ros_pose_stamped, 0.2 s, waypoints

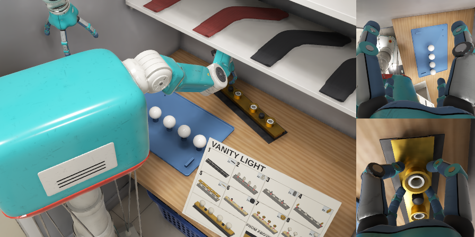R 269 -765 49, 3 -7 -100, -70 -71 3, 50, tips 0 -32 123, 32 0 123, 0 32 123, -35 0 123. L 272 -140 510, 32 -19 -93, 78 -50 37, 126, tips 0 73 123, 73 0 123, 0 -73 123, -73 0 123. Base. Camera -698 70 1157, 58 -36 -73, -51 -86 2
right_pose: {position: {x: 0.2691, y: -0.7651, z: 0.0491}, orientation: {x: 0.925, y: -0.379, z: 0.026, w: 0.028}}
right_gripper: {position: 0.0502}
right_thumb: {thumb_x: 0.0000, thumb_y: -0.0318, thumb_z: 0.1229}
right_index: {index_x: 0.0318, index_y: 0.0000, index_z: 0.1231}
right_middle: {middle_x: 0.0000, middle_y: 0.0318, middle_z: 0.1232}
right_ring: {ring_x: -0.0346, ring_y: 0.0000, ring_z: 0.1233}
left_pose: {position: {x: 0.2722, y: -0.1404, z: 0.5101}, orientation: {x: 0.861, y: 0.472, z: 0.098, w: 0.162}}
left_gripper: {position: 0.1261}
left_thumb: {thumb_x: 0.0000, thumb_y: 0.0727, thumb_z: 0.1231}
left_index: {index_x: 0.0728, index_y: 0.0000, index_z: 0.1231}
left_middle: {middle_x: 0.0000, middle_y: -0.0728, middle_z: 0.1231}
left_ring: {ring_x: -0.0728, ring_y: 0.0000, ring_z: 0.1231}
base: {forward: 0.0000, left: 0.0000, turn_left: 0.000}

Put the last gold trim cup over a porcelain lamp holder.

right_pose: {position: {x: 0.2696, y: -0.7654, z: 0.0618}, orientation: {x: 0.925, y: -0.379, z: 0.027, w: 0.028}}
right_gripper: {position: 0.0503}
right_thumb: {thumb_x: 0.0000, thumb_y: -0.0319, thumb_z: 0.1229}
right_index: {index_x: 0.0317, index_y: 0.0000, index_z: 0.1230}
right_middle: {middle_x: 0.0000, middle_y: 0.0319, middle_z: 0.1231}
right_ring: {ring_x: -0.0336, ring_y: 0.0000, ring_z: 0.1233}
left_pose: {position: {x: 0.2720, y: -0.1401, z: 0.5104}, orientation: {x: 0.862, y: 0.471, z: 0.096, w: 0.160}}
base: {forward: 0.0003, left: 0.0000, turn_left: 0.000}
